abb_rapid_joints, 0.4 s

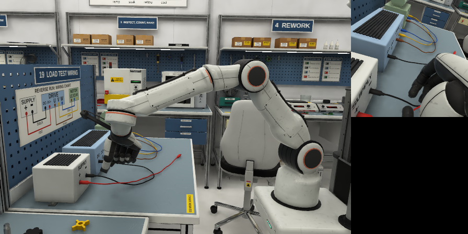R joints -16 34 77 -70 90 109, 746 24 97, 33 -6 -94, -16 -99 1, 8, tips 24 46 154, 25 88 157, 9 62 105, -14 57 94, -31 56 85. Torso joints 444. Base. Camera 492 923 467, 2 -98 -19, -100 -2 2
MoveAbsJ [-16.1,33.9,77.2,-69.8,89.8,109.4], vmax, fine, tool0;
g_MoveTo 8.3;
Set_thumb [24.2,45.6,154.4];
Set_index [24.8,88.4,156.5];
Set_middle [9.1,61.9,104.9];
Set_ring [-13.9,57.4,93.7];
Set_little [-30.7,55.9,84.6];
Set_torso [443.8];
Set_base [0.0,0.0,0.0];

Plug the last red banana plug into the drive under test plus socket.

MoveAbsJ [-11.7,33.7,77.7,-71.8,101.3,114.5], vmax, fine, tool0;
g_MoveTo 7.9;
Set_thumb [24.3,46.0,154.7];
Set_index [24.7,87.8,156.3];
Set_middle [9.0,62.2,105.3];
Set_ring [-14.0,57.4,93.5];
Set_little [-29.8,56.0,83.9];
